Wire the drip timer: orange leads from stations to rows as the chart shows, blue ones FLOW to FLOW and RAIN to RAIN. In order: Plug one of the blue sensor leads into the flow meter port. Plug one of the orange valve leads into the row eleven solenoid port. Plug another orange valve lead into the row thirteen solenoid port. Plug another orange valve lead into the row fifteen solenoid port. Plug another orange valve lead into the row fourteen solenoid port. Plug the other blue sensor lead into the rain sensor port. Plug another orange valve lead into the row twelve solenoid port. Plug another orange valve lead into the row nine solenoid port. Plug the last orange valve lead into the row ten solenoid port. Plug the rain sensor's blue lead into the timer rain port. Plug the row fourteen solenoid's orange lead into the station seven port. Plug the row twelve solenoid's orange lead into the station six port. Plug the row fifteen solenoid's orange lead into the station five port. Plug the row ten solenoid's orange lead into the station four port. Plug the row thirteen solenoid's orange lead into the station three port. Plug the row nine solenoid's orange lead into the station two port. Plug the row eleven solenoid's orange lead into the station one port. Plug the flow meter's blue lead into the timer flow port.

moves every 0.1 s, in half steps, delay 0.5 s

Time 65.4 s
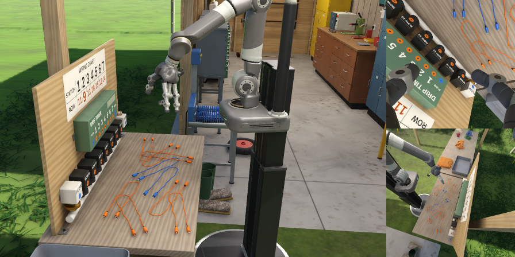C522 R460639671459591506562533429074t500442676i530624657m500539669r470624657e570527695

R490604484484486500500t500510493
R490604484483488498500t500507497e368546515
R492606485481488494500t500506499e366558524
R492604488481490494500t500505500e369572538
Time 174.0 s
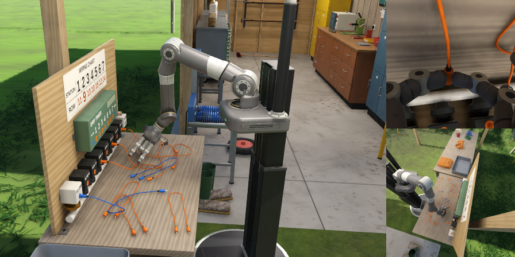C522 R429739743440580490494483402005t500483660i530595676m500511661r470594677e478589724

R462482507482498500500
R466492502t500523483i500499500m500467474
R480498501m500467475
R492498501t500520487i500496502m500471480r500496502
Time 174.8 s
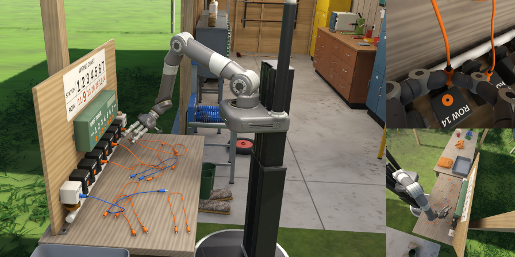C522 R419724746439569460496447415005t500483660i530594677m500511661r470594677e488586744

R492496503494496492500i500504499r500504498
R485492505491494486500
R481490507486490483500
R477490509483488480500
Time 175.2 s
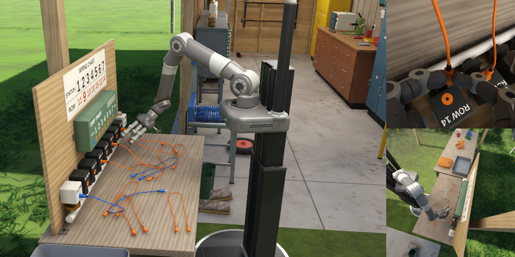C522 R418724746439569460496447415005t500483660i530589678m500511662r470589679e488586743

R477490509483488480500
R475490507486490483500
R474492506491492486500
R473496503495496493500
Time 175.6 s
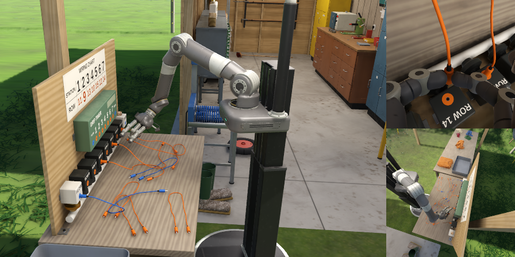C522 R416723746444570456495444418005t500483660i530593677m500511662r470593677e487588743

R475500502497498497500
R484500500
hold
R500498500
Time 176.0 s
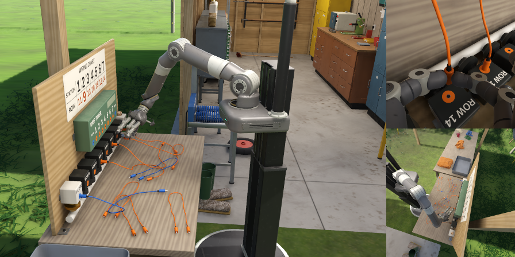C522 R411721748460571442493435425005t500483660i530593677m500511662r470594677e484597745

hold
R499498502i500501499m500480487r500501500
R499496504
R496492507
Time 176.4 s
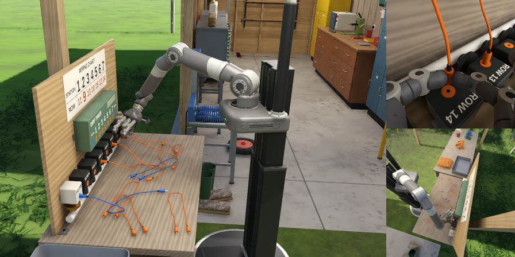C522 R406721748463571440492433426005t500483660i530593677m500511662r470594677e483600745

R495492506
R493496505
R490498502
R489498501
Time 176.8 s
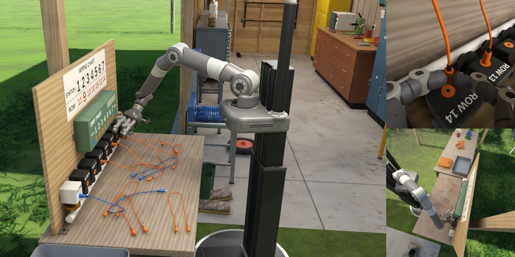C522 R406720749463571440492433426005t500483660i530593677m500511662r470594677e484600745

R490500499
hold
R496500499502500501500t500516490m500476484
R494498500t500518488i500501500m500473481
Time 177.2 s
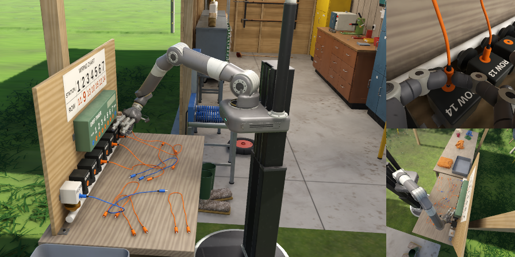C522 R405719750463571440492433426005t500483660i530594676m500511662r470595677e484600745

R494498500t500520487m500471478
R492500501t500522485m500468475
R490500499t500524483m500465472
R490498499t500525482m500464470
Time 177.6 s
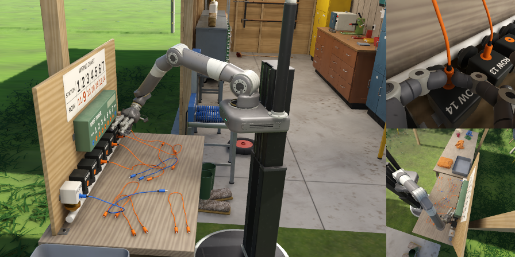C522 R404719750463571440493433426005t500483660i530594676m500511662r470595677e483601745

hold
hold
R494498500t500523484m500467474
R497498500t500511494m500483490
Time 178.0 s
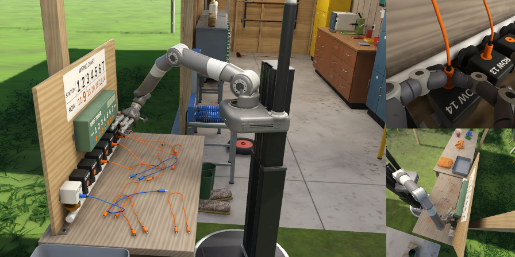C522 R403719750463571440493434426005t500483660i530595676m500511662r470595677e483601745

Rt500499500m500499500
Rt500498500m500502500
Rt500497500m500504500
R500500500t500496500m500505500
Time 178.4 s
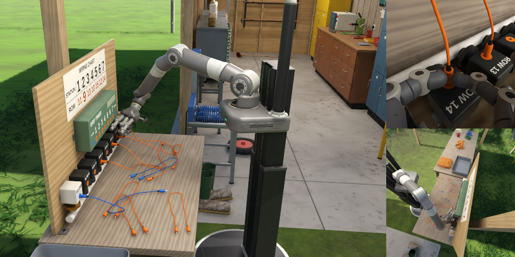C522 R403719750463571440493434426005t500483660i530595676m500511662r470595677e483601745

R503502500502504504500t500495499i500511494m500507500r500511494
R506502500502508510500t500498498i500517491m500504499r500517491
R513502498501512517500t500501498i500520488r500523486
R515502497500514521500i500516489
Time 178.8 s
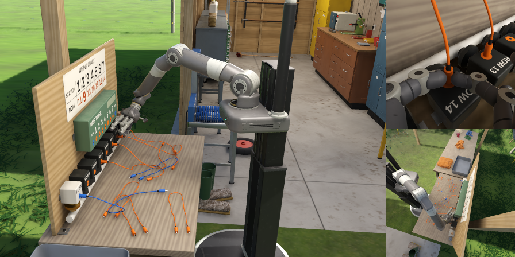C522 R403719750462571440493434426007t500481660i530595676m500511662r470595677e483601745

R517504496502516523500t500502499i500512491m500500499r500509493
R514506496503516521500i500508493r500505495
R509510489501510514500i500505495r500505496
R504512490499504507500t500501500
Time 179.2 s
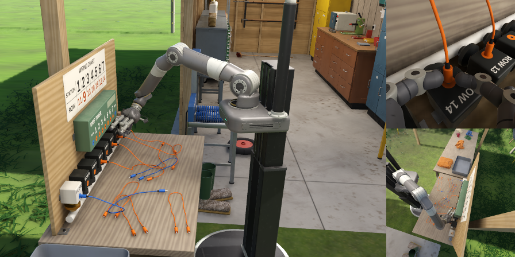C522 R403719750456569443493434425017t500478659i530608670m500517661r470608670e485598746

R502510491500502503500r500503497
Rr500505496
hold
hold
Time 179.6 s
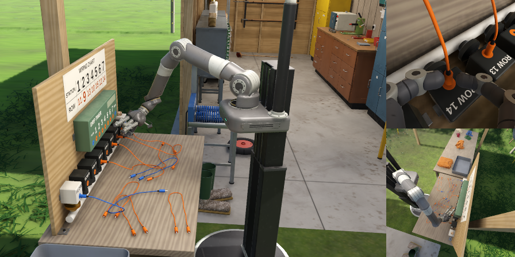C522 R406720749440562450495434425015t500479658i530622659m500517660r470619662e488594749

Rt500504500m500496500
Rt500505500m500495500
Rt500505500m500495500
Rt500499500m500495500
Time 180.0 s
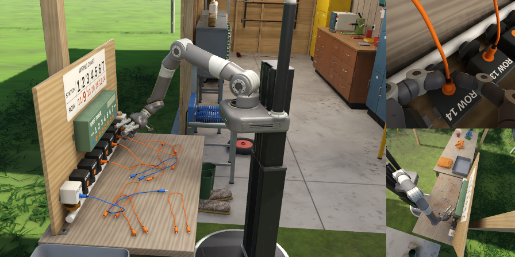C522 R406722748438561450495434425014t500480658i530624657m500517660r470619662e488595749

Rm500495500
Rt500503498i500499501m500495497r500501499
Rt500510494i500497503m500488492r500498502
Rt500512493i500493506m500486490r500493506
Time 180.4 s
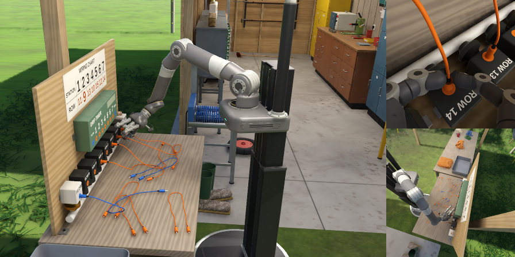C522 R406722748438561450495434425009t500482658i530624657m500515660r470623659e488595749

Rt500513493i500492506m500484490r500491507
Ri500492506m500484490r500491507
R497498500i500492506m500483489r500493505
R492496501t500512494i500492505m500482489r500494504
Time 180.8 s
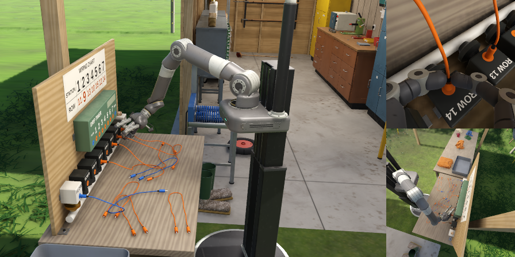C522 R407722748438561450495434425005t500482658i530624657m500510660r470623659e488595749

R485496503t500513492i500492505m500480487r500497502
R477494502t500515491i500492505m500477485r500496502
R472492502t500517490i500492504m500474482r500496502
R469492502t500518488i500492504m500472479r500496502
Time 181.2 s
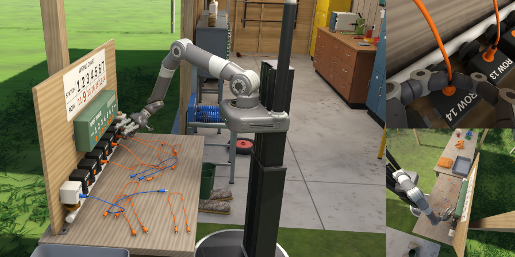C522 R407722748438561450495434425002t500485657i530616663m500510660r470614666e488595749

R470490504t500520487i500493504m500469477r500495503
R468490504m500469476r500494503
Ri500495503
Rt500520487
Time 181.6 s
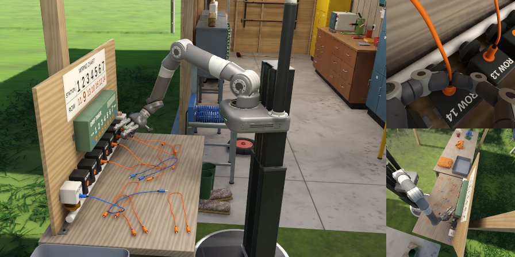C522 R406722748438561450495434425000t500486657i530606670m500510659r470608670e488595749

Rr500497501
R472490505i500499500m500470477
R483494501t500513492i500508496m500478485r500506497
R494498500500500500500t500500498i500517491m500496496r500517490
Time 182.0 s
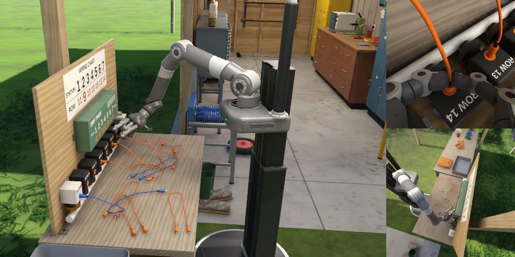C522 R405722748439561450495434425000t500487656i530597675m500509659r470600674e487596749

R496500499t500491502i500523487m500510501r500522486
Rt500490502i500522485m500513501r500519486
Rt500490503m500514503r500513490
R500500500t500493501m500507501
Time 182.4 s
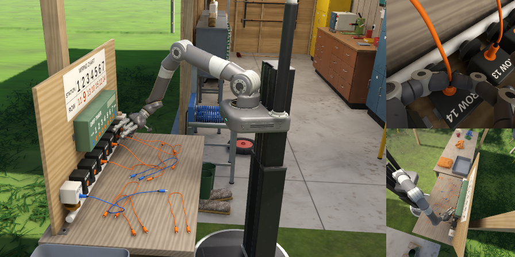C522 R405722748438561450495434425000t500486656i530596676m500509659r470598675e487596749

R506494505t500498500i500503497m500501500
R509488511
R511484515t500501500
R512480516t500501500m500499500
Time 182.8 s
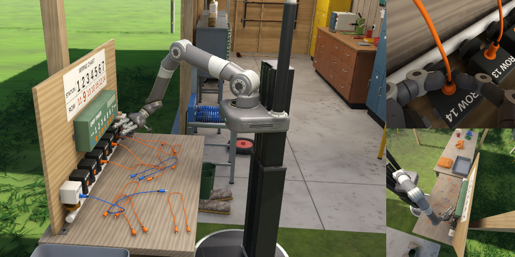C522 R404722748438561450495434425016t500479658i530620661m500519659r470620661e487596749

R521478510
R531476501
R548466497
R562456496
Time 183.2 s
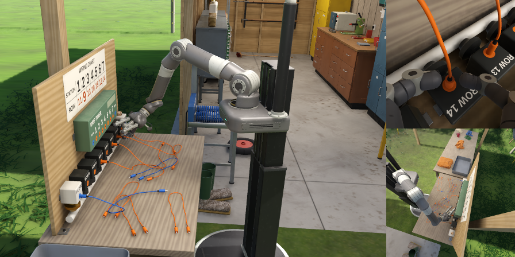C522 R405720749438561450495434425024t500475658i530624657m500522660r470625657e488595749

R570450492500498500500
R569456488501494498500
R552480471507484498500
R532504454514474499500
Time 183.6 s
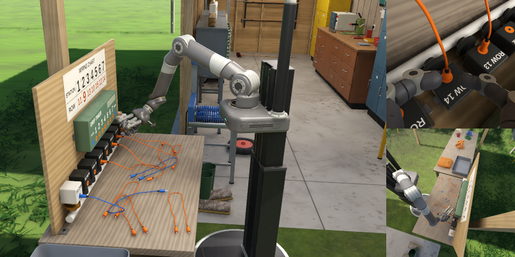C522 R411715751438561450495434425022t500476658i530625657m500522660r470625657e491590750

R516522442518470500500
R509530441520470501500
R509532441519470503500
R507532443519468503500
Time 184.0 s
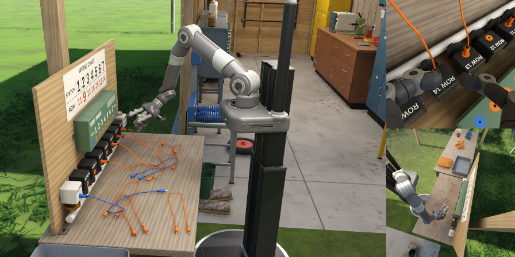C522 R426706749439562450497435424022t500476658i530625657m500522660r470625657e497577749

R507532443520468504500
R506532441519470506500
R507532443518470507500
R509530444519470509500
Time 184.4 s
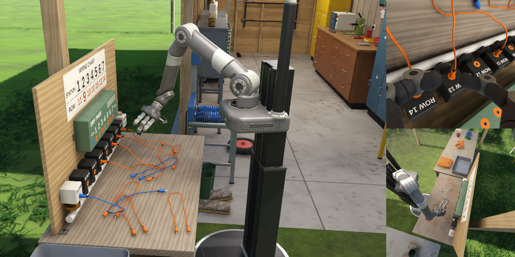C522 R429711737450568447515446417022t500476658i530625657m500522660r470625657e494574742

R507532443518470510500
R509532441516470509500
R507532443515470510500
R507530443515470513500
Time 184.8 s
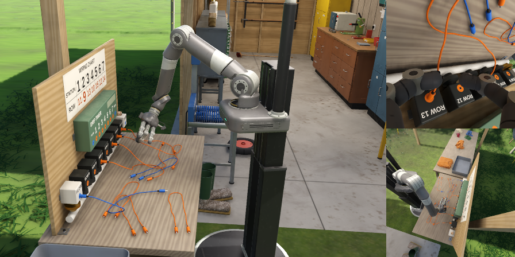C522 R431718724460574446537459416022t500476658i530625657m500522660r470625657e489576734

R509528447514472512500
R507526453512476510500
R505520464508482509500
R504512477505488507500
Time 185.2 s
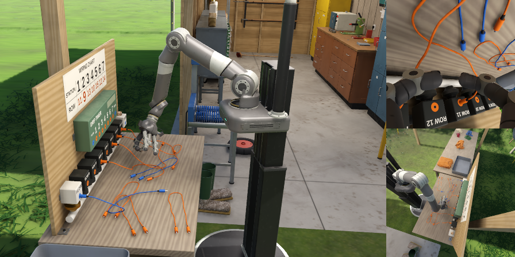C522 R433726710467579448561476425022t500476658i530625657m500522660r470625657e483579724

R502504491
hold
R500500500
hold
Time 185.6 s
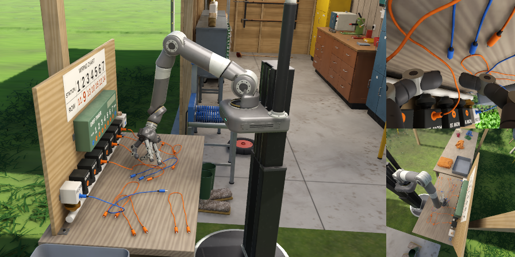C522 R435731700470580449575487435022t500476658i530625657m500522660r470625657e480581718

R498502499
R495512493500502500500
R490524484500504500500
R484538473500508500500
R481548470502510501500
R484548476502508501500
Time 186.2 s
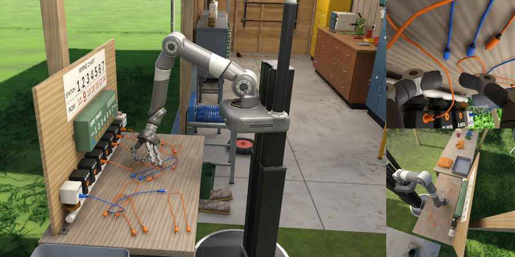C522 R435733698470580449578489438022t500476658i530625657m500522660r470625657e479582717

R489544485
R497538492500502500500
R498530499
R500516500
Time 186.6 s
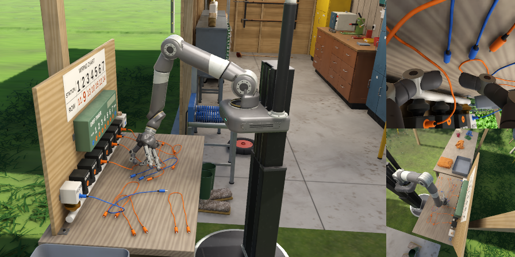C522 R432739694468580450575489435022t500476658i530625657m500521660r470625657e476589715

hold
hold
Rt500501500m500499500
Rt500504500m500495500
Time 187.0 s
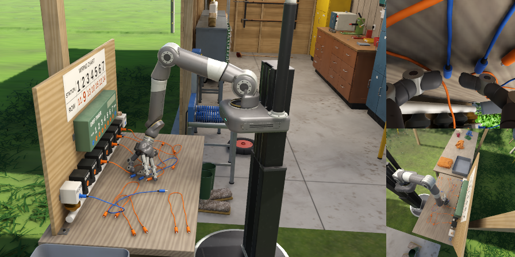C522 R430748691466580451573489432022t500476658i530625657m500521660r470625657e473597715

hold
Rt500504500m500495500
Rt500503500m500495500
Rt500503500
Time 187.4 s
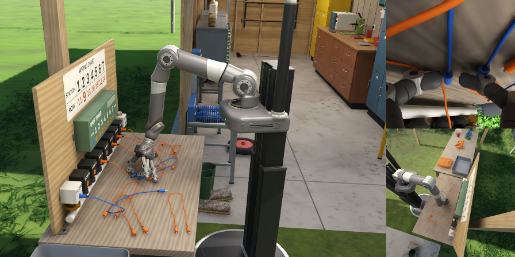C522 R430749691466580451573490432022t500477657i530625657m500521660r470625657e473597715

Rt500503500m500496500
Rt500504500m500496500
Rt500504500m500496500
Rt500503499i500498502m500495498r500499501
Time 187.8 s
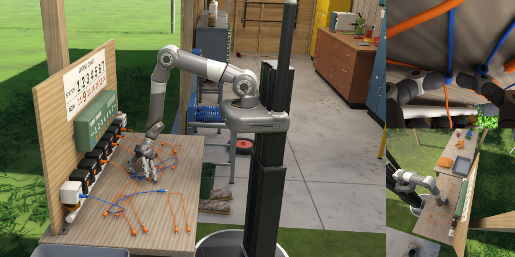C522 R430749691466580451573490432014t500480657i530625657m500517660r470625657e473597715

Rt500504498i500496504m500494497r500497502
Ri500494505m500493496r500497503
Rt500505497m500492496r500496503
R501492498m500491496r500494505
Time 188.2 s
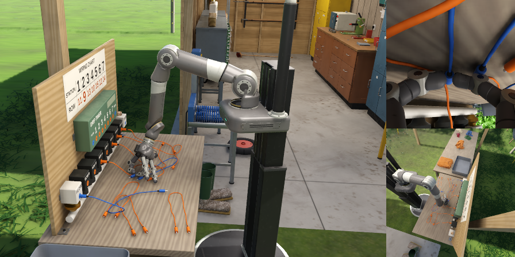C522 R430749691466580451573490432007t500482658i530625657m500512660r470625657e473597715

R501474498t500506497i500495504m500490495r500495504
R503448500498504496500i500495504r500495504
R506424500495508490500t500507496i500493505m500489494r500495503
R508402497488514484500t500508496i500494504m500488494r500495504
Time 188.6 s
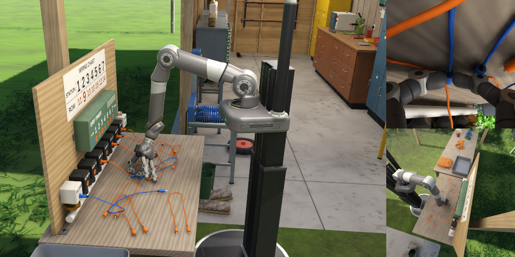C522 R430749691466580451573490432006t500483658i530621661m500512660r470622659e473597715

R512386495481520476500i500494504m500487493r500495504
R516376500475524471500t500509495m500486492r500495503e551412502
R517374504472524471500r500499500e553418503
R516376506470524474500t500510494m500485491r500501499
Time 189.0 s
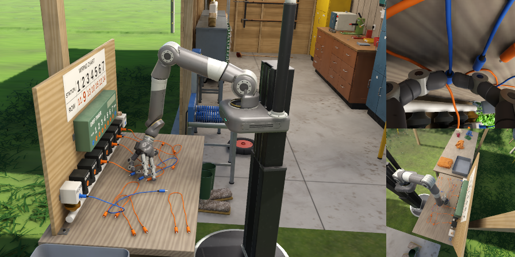C522 R431741691467581451571487431006t500483658i530615665m500512660r470616664e477587714

R512376508468522475500m500484491r500500499
R506374511466522476500m500484490
R502374513464522477500t500511494m500483490r500499501
R498376514465522480500t500511493m500482489
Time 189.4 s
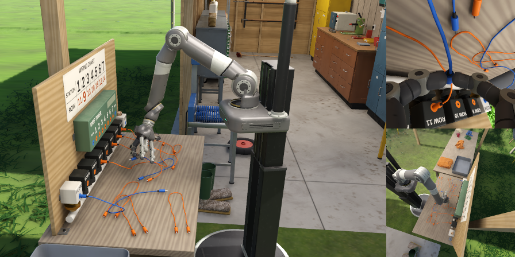C522 R433720690472579446558469425006t500483659i530609669m500512661r470610669e485572715

R498376517463522481500
R500376518461522484500t500512492m500481488r500498501
R500376521461520487500
R500378521461520490500t500513492i500498501m500480487r500498501
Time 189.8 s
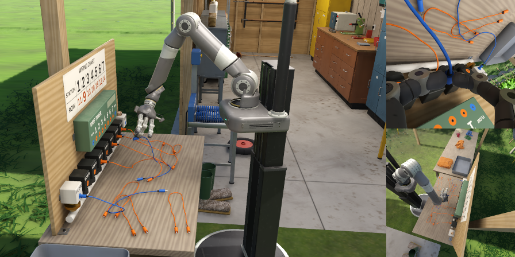C522 R436692692475570434535443426006t500483659i530609669m500512661r470609668e497557718

R500378521458520493500
R502378525459520496500t500514491i500498501m500478486r500499501
R503378527462518498500
R506376526472512499500t500515491i500498501m500477485r500498501
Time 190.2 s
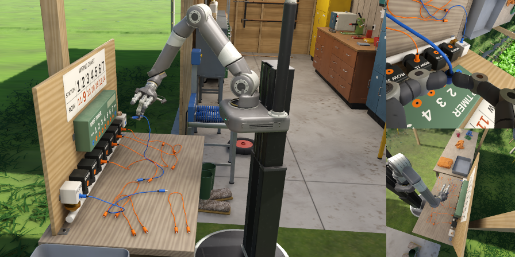C522 R435661696469553421512420442006t500483659i530609669m500512661r470608669e513546723

R510376528484506500500
R514378530493502502500t500516490i500498501m500476484r500498501
R518378534496500502500t500516489m500475483r500498501
R528394553
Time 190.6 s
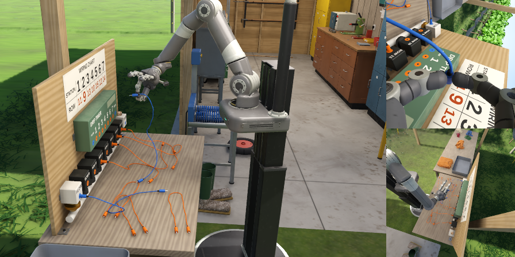C522 R435638700460534415500407463006t500483659i530607670m500512661r470607670e522542726

R538416578t500517489i500498501m500474482r500498501
R547440599
R552462608t500518488i500497502m500473481r500498501
R555480614m500472480r500498501
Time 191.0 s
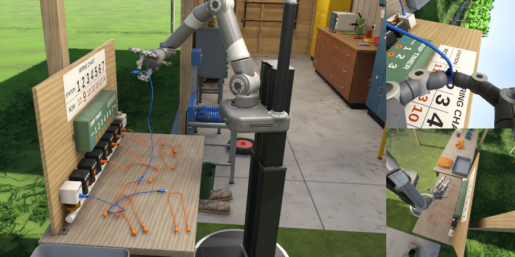C522 R437611706454524414498403475006t500483659i530605671m500512661r470605671e535535722

R556494615t500519487i500498501m500472479r500498501
R556506615
R556516615t500520486i500498501m500471478r500498501
R556526612
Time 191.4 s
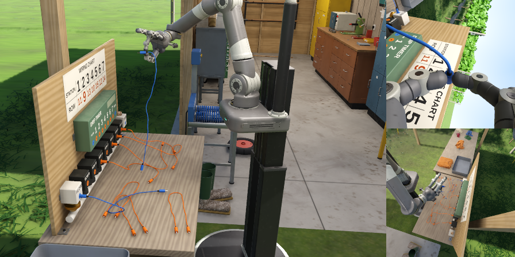C522 R447591724454523414498403475006t500483659i530603672m500512661r470603672e543533723

R555536608i500498501m500470477r500497502
R547544596500500500500t500521485i500498501m500469476
R538546578
R528540553503500500500t500522484i500498501m500468475r500498501
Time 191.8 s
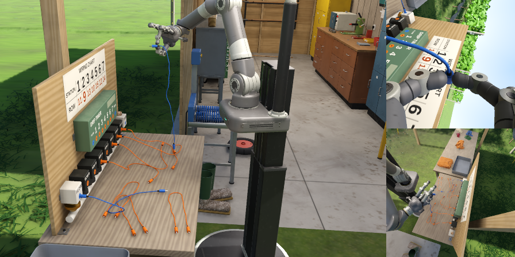C522 R457589746454523414498403475006t500483659i530601673m500512661r470601673e543536732

R517530533
R508518515i500497501m500467474r500497501
Rt500519487i500495502m500471479r500495502
R500500500t500516489i500491504m500476483r500493503
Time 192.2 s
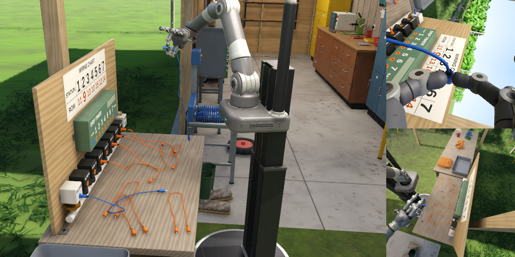C522 R469596769454522414498403476006t500483659i530599674m500512661r470599674e544543748

Rt500513492m500481488r500493503
Rt500511493i500497501m500483490r500497501
Ri500502499r500501499
hold
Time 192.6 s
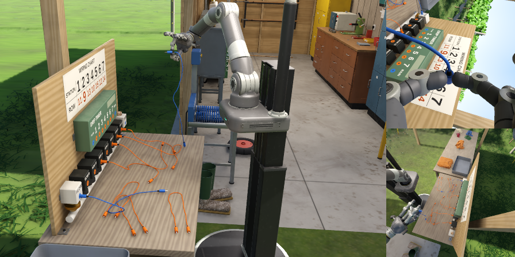C522 R473603778454523414498403475006t500483659i530597675m500512661r470597675e544548755

Ri500504499r500504499
hold
R500510500502500501500
R500526503504502501500
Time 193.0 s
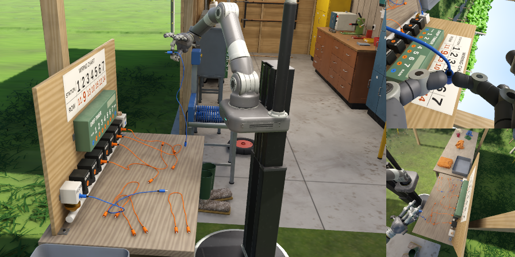C522 R473603778454523414498403475006t500483659i530589678m500512661r470590678e544548755

R499550504507502498500
R498570506511502499500
R494590510514504502500t500512492i500501499m500483489r500500499
R491606513517506502500t500514491m500479486
